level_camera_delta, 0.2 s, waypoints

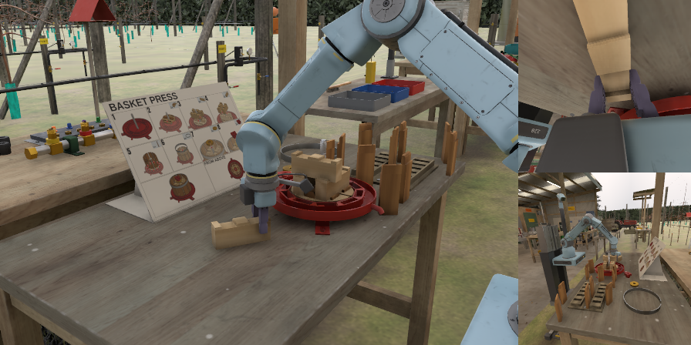R 1 419 878, 0 100 0, -35 0 94, 29. Base. Camera 1256, 0 32 95, 100 1 0

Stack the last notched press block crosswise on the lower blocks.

R500463500500500500471
